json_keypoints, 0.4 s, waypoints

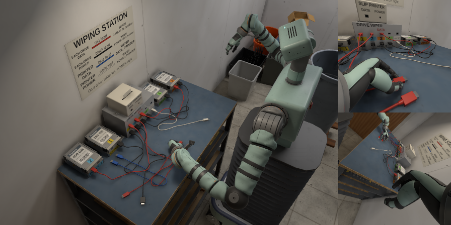R 420 -305 232, 16 -7 -98, 42 91 0, 19, tips 12 17 104, 12 61 105, 6 36 62. L 405 288 10, -2 -74 -68, -100 2 0, 5, tips 14 -27 104, 13 -51 104, 5 -37 56. Base. Camera -27 1046 1132, 38 -59 -71, -84 -54 0
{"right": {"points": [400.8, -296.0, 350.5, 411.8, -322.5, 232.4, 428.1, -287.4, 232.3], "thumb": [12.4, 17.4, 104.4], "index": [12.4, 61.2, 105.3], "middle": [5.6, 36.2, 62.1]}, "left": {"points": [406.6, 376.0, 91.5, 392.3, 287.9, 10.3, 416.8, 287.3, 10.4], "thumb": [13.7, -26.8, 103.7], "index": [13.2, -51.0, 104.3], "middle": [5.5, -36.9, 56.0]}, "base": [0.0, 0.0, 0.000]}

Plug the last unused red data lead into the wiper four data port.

{"right": {"points": [401.0, -295.6, 350.5, 411.9, -322.2, 232.4, 428.2, -287.1, 232.3], "thumb": [12.2, 16.9, 104.2], "index": [12.3, 61.0, 105.3], "middle": [5.6, 36.2, 62.2]}, "left": {"points": [397.1, 373.4, 151.5, 400.1, 284.6, 70.3, 419.9, 287.5, 70.3], "thumb": [13.2, -33.8, 101.7], "index": [13.7, -44.9, 102.3], "middle": [5.5, -36.9, 54.2]}}
